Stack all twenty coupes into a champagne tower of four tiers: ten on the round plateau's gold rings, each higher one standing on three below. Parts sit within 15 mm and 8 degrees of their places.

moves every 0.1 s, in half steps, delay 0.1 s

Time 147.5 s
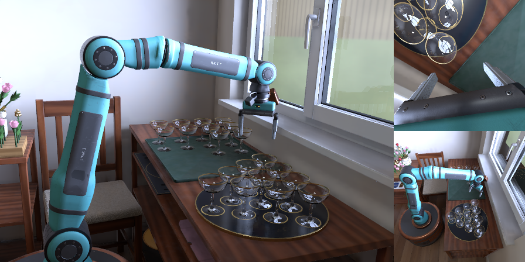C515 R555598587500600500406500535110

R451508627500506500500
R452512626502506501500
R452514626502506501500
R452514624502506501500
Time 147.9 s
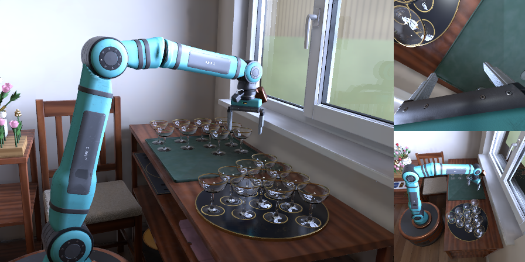C515 R548600607500600499408500538110

R452516626502506501500
R452518624502506501500
R452520624
R452518624502504501500
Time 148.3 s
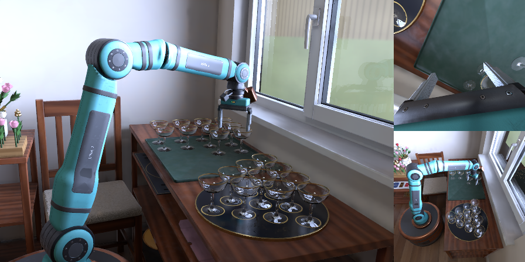C515 R538604632500600500409500542110

R453518622502504501500
R456516612500506500500
R462516595
R471510571
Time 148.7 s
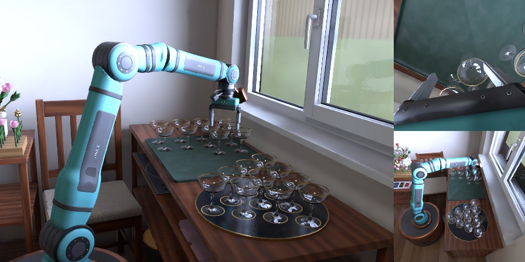C515 R531607653500600499410500545110

R481506545
R490500522
hold
hold
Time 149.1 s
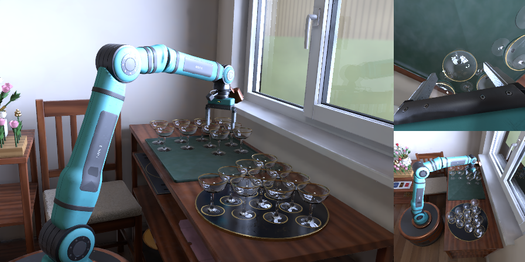C515 R528608659500600499411500545110

R498496499
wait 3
R499512498
R499528498
R499540498
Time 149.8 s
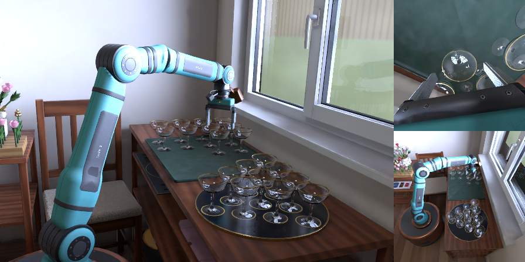C515 R528611659500600500411500545110

R498540499502500499500
R498532499
R498522499
hold
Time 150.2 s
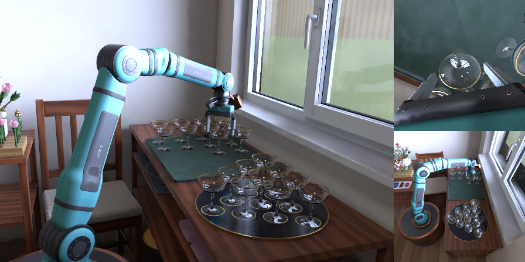C515 R528617659500600500411500545110

R498502499
hold
R499498498500500500472
hold
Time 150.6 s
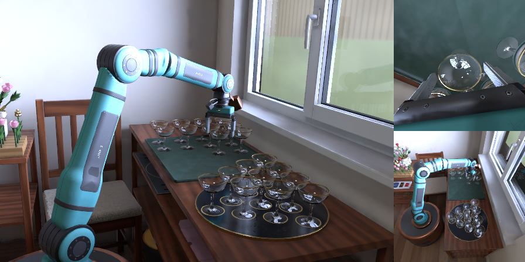C515 R529618659500600501411500545098

hold
hold
R496492499
R496482499
R497460495
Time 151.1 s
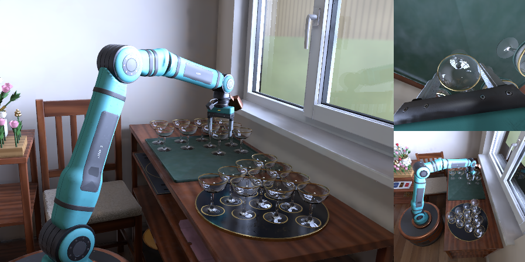C515 R529618659500600500411500545087

R502436486
R509418467500498500500
R516410442500496500500
R521414419500494500500
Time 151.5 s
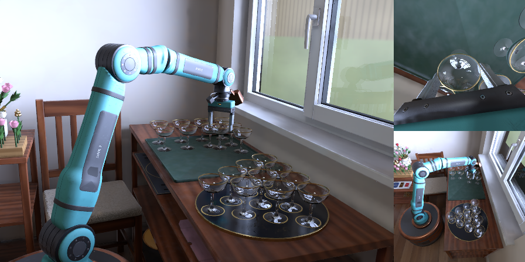C515 R530607655500600500410500544087

R526424401500492500500
R529438390500490500500
R533448383498488499500
R535456379498488499500
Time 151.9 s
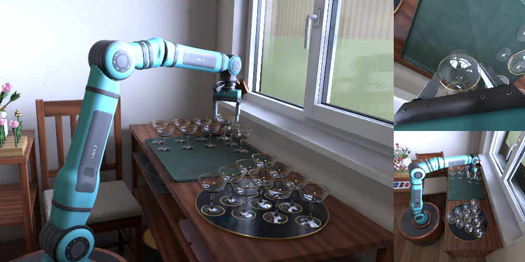C515 R535595638500600501408499539087

R535462379498486499500
R533468376500486500500
R533472376501484498500
R534476374500484500500
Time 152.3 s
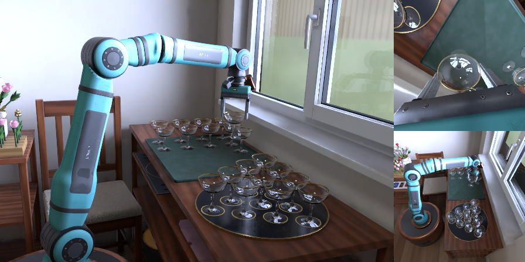C515 R541589619500600501405499532087

R536478375498484499500
R536480375498484499500
R536482375498484499500
R534484374498484499500
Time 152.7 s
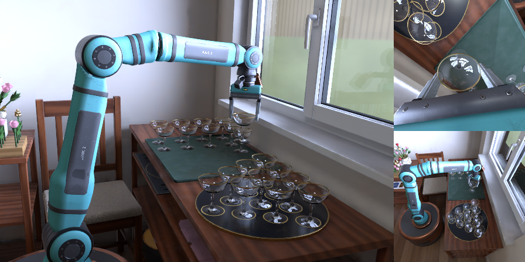C515 R548585594500600501402500521087

R536486375498484499500
R536490375500482500500
R536490373500482500500
R536492373500484500500
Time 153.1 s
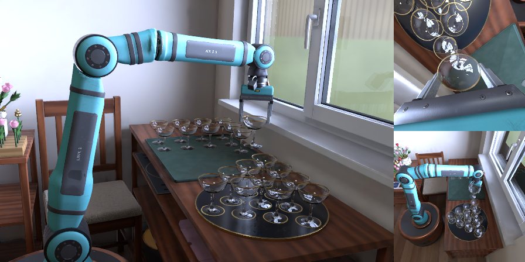C515 R554583575500600500401500512087

R536490373498484499500
R536492375498484499500
R536492373498484499500
R536494373498486499500
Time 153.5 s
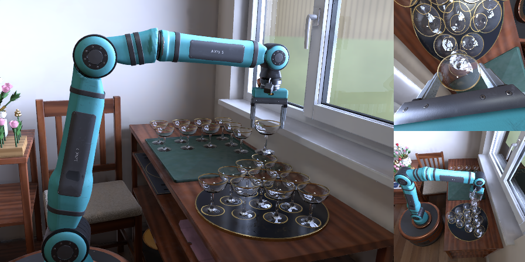C515 R562582550499600501400499500087

R536496373498486499500
R536496375500488500500
R534498374500488500500
R534500381500490500500
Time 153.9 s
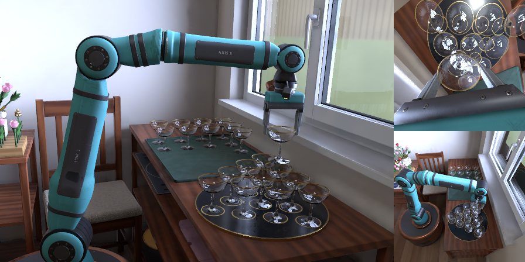C515 R568582530499600501400500493087

R530504394498490499500
R524508417
R514508444499496498500
R507508469
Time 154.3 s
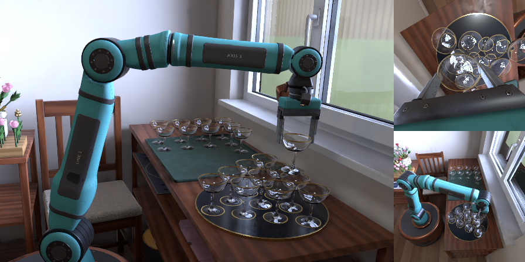C515 R574583510499600501401499487087

hold
hold
hold
R498508499
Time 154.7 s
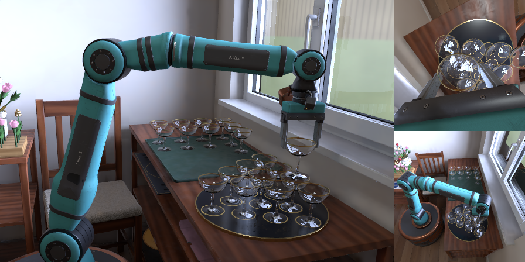C515 R575585507500600500401500486087

R498520499
R498526499
R498524501
R496516501
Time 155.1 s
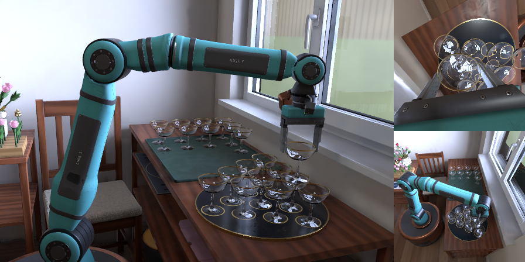C515 R575589507500600500401500486087

R498510499
R498502499
R498500499500500500515
hold
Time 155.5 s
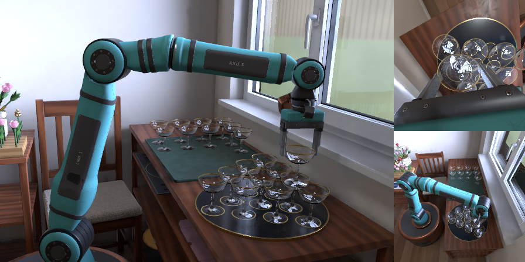C515 R575590507500600500401500486099

hold
R498498499
R498496499
R498486499
R498472501
R498448508500498500500
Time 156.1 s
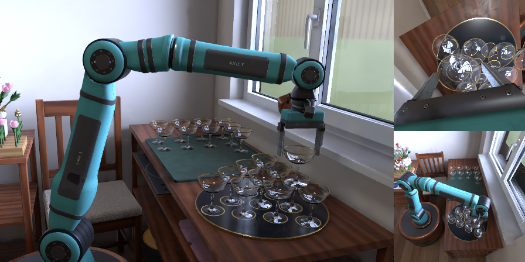C515 R575590507500600500401500486102

R495428519
R493422548500494500500
R488430578500490500500
R486450608500486500500
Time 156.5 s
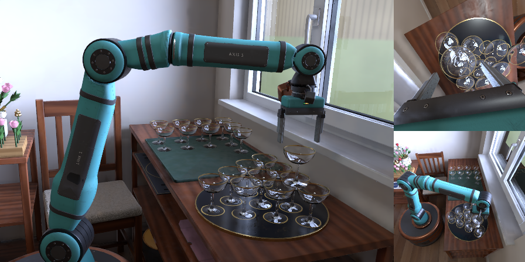C515 R574578512500600500401500484102

R483470624500484500509
R481486632500480500500
R481498634500478500500
R481506634500476500500
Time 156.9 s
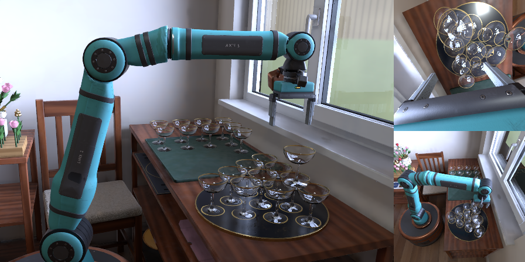C515 R571573534500600500404500473110

R483512632502476501500
R483516632502476501500
R481520632502476501500
R481522632502474501500
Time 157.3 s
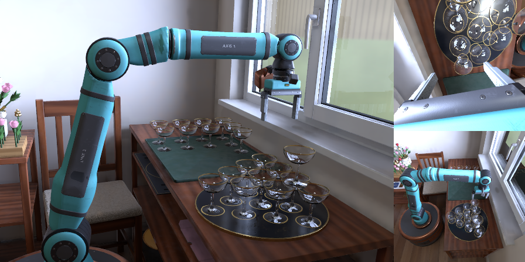C515 R569576558500600499409499459110

R481524632502474501500
R484524630502472501500
R482524630502472499500
R482522630502472499500
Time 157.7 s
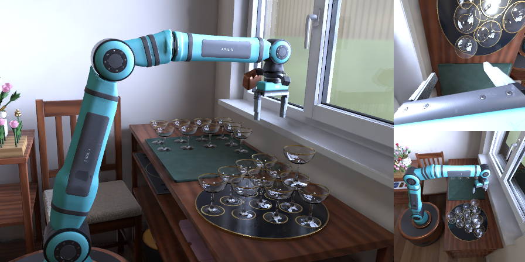C515 R566580579499600499415499447110

R481522632502474501500
R483524632500474500500
R483524632500474500500
R482524630502474501500
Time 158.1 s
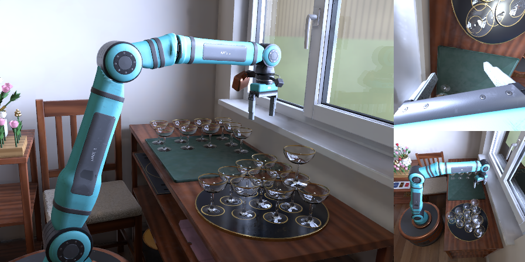C515 R563585605500600499427499432110

R482522630502474501500
R482526630502476501500
R482528630502476499500
R482532630502478501500
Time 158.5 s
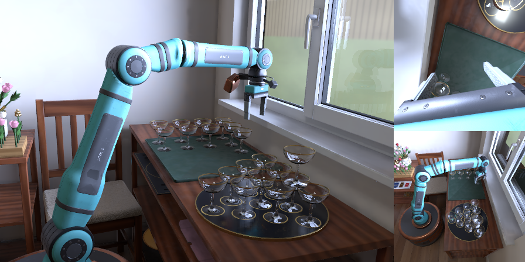C515 R560590629500600499439499421110

R482534628502480501500
R483540626500482500500
R482546622500482500500
R484550606500486500500
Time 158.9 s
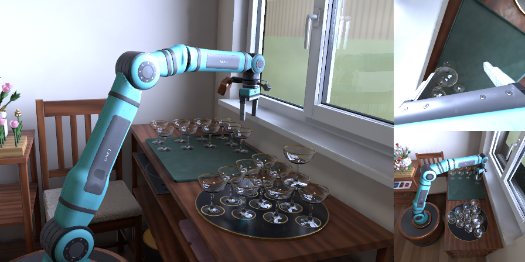C515 R557597652500600499449499414110

R486554585502490501500
R491546554502494499500
R494534527
R495518509
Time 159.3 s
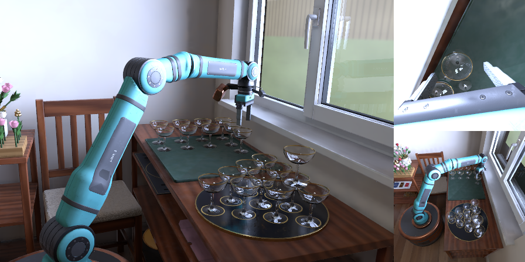C515 R555606667500600500455499411110

hold
hold
R499496498
hold
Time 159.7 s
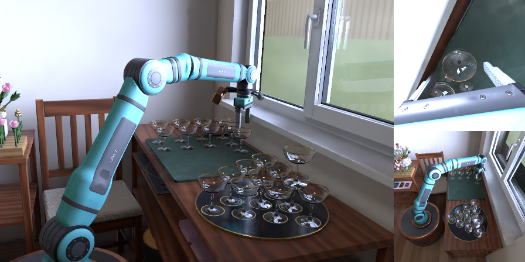C515 R555608668500600500455500411110

hold
hold
R498512499
R498526499
R498540499
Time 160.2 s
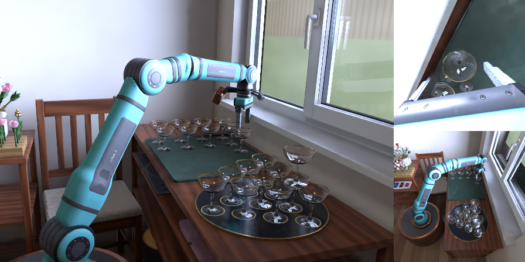C515 R555609667500600500455500411110

R498540499
R498532499
R496522499
hold
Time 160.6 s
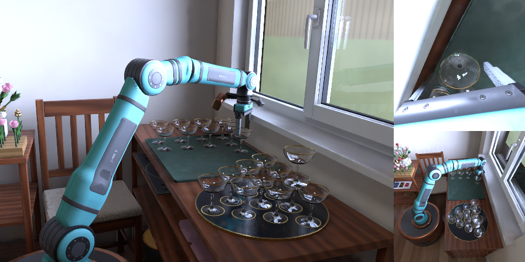C515 R555616668500600500455500411110

hold
hold
R499496498500500500472
hold
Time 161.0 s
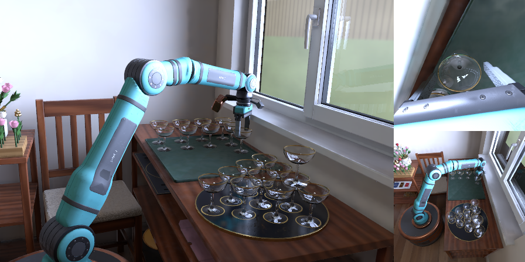C515 R555618668500600500455500411110

hold
hold
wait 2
R498490499
R498480499
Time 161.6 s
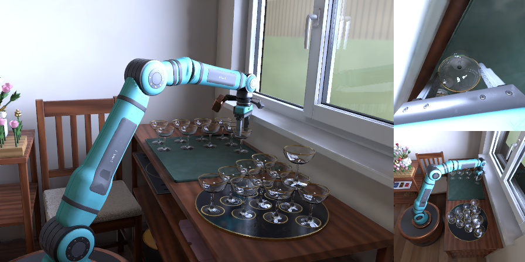C515 R555618667500600500455500411087

R498460491
R496436476
R495420451500502500500
R495414422500504500500
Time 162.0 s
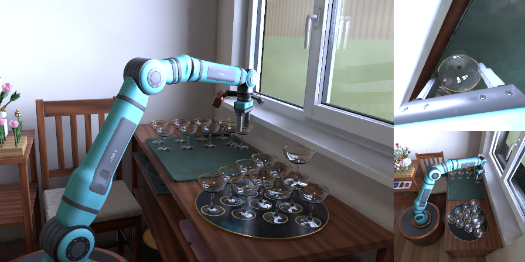C515 R555609664500600500455500411087

R496424397500506500500
R494434382500506500500
R494444374500508500500
R493452371498508499500
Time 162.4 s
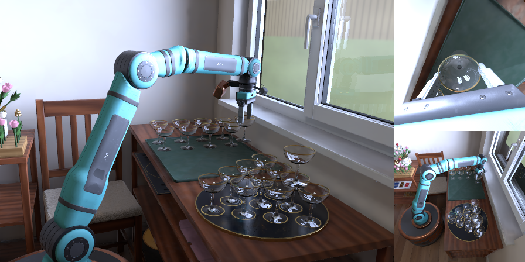C515 R555598647500600500452500412087

R494458369498510499500
R494464367498510499500
R495466365500510500500
R493468365500510500500
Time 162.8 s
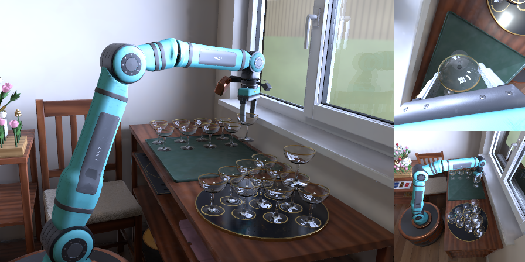C515 R554591621500600500446500416087

R493470365500512500500
R493474365498512499500
R495476365498512499500
R493476365498512499500
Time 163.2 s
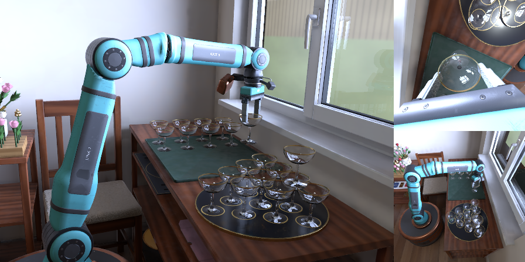C515 R553587600500600500441500419087

R495478363500512500500
R493480363500512500500
R495480363500512500500
R493482365498512499500
